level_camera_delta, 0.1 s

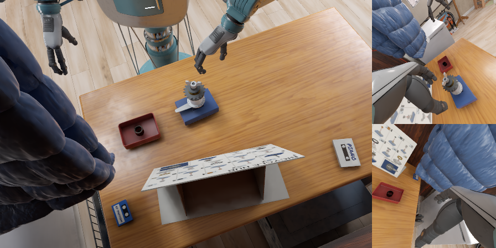R -446 690 622, 0 100 0, -14 0 -99, 96, tips 15 -12 123, 21 106 124, 4 106 125. L 4 741 599, 0 100 0, 85 0 53, 60, tips 16 -9 124, 23 -84 125, 6 -84 125. Base. Camera 988, -9 88 46, 99 11 0

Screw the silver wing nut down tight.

R500500500 L511495503500499500499t500500500i500501499m500501500 B500500500
